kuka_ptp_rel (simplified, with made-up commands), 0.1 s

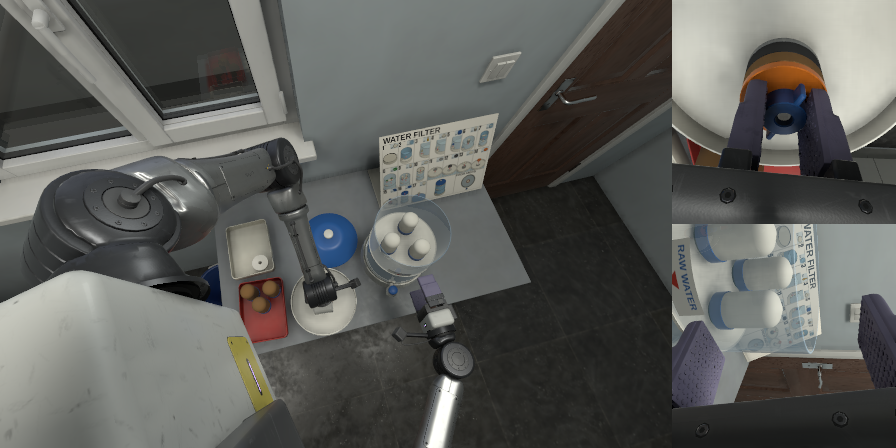R joints 9 13 -38 81 99 -39 -1, 433 39 1077, 27 94 -19, 5 18 98, 94. L joints 39 32 -118 97 25 -55 -102, 207 162 903, 0 -1 -100, -37 -93 0, 25. Torso joints 696. Base. Head 60 69. Camera 188 48 1819, 18 31 -93, 87 -50 0

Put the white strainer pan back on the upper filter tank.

L: PTP_REL {A1 2.25, A2 1.52, A3 -0.01, A4 4.29, A5 1.13, A6 -2.33, A7 -0.57}
L: GRIP(16.4)
